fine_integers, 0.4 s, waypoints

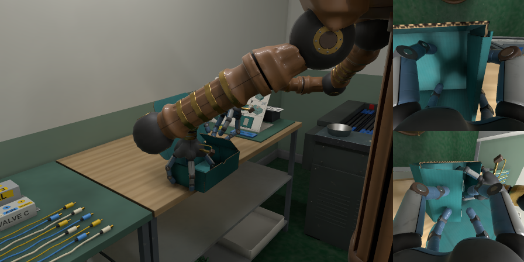R 616 -153 163, -3 70 -72, 68 54 50, 67, tips 0 -44 178, 44 0 178, 0 43 179, -42 2 178. L 619 37 21, 0 2 -100, -71 71 1, 127, tips 0 69 179, 79 0 179, 0 -78 178, -68 0 179. Base. Camera -147 939 642, 59 -73 -33, -78 -63 -1
61585,-15257,16338,-9509,-24850,-9925,6709,0,-4353,17845,4376,-27,17848,19,4317,17899,-4220,175,17809,61929,3725,2149,-11982,28997,229,12681,0,6869,17885,7914,25,17876,-29,-7772,17843,-6830,-30,17892,0,0,0

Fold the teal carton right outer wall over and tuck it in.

61282,-14454,15274,-9598,-25017,-9593,6757,0,-4377,17853,4383,-27,17843,19,4385,17890,-4420,-25,17909,61646,3852,853,-11627,28887,954,13219,0,6890,17885,7821,426,18002,471,-8172,17943,-6870,-30,17895,-17,20,7
